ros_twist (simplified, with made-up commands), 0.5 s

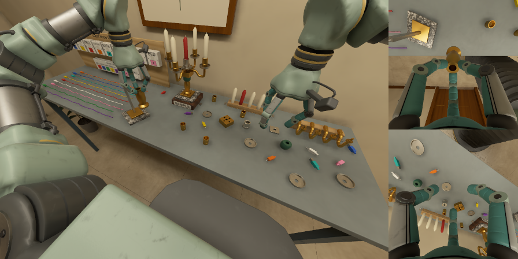R 449 -48 241, 0 0 -100, 0 100 0, 63, tips 0 -40 147, 34 20 147, -34 20 147. L 414 436 235, 0 3 -100, 49 -87 -2, 21, tips 0 19 147, 18 -10 147, -14 -8 146. Base. Camera 98 37 496, 61 30 -73, 44 -90 0

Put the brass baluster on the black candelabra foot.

right_twist: {linear: {x: 0.000, y: 0.000, z: 0.000}, angular: {x: 0.00, y: 0.00, z: 0.00}}
right_gripper: {position: 0.063}
right_thumb: {thumb_x: 0.000, thumb_y: 0.000, thumb_z: 0.000}
right_index: {index_x: 0.000, index_y: 0.000, index_z: 0.000}
right_middle: {middle_x: 0.000, middle_y: 0.000, middle_z: 0.000}
left_twist: {linear: {x: 0.016, y: 0.195, z: 0.087}, angular: {x: 0.00, y: 0.01, z: 0.32}}
left_gripper: {position: 0.006}
left_thumb: {thumb_x: 0.000, thumb_y: 0.000, thumb_z: -0.002}
left_index: {index_x: 0.000, index_y: 0.000, index_z: 0.000}
left_middle: {middle_x: 0.000, middle_y: 0.000, middle_z: 0.000}
cmd_vel: {linear: {x: 0.000, y: 0.000}, angular: {z: 0.000}}
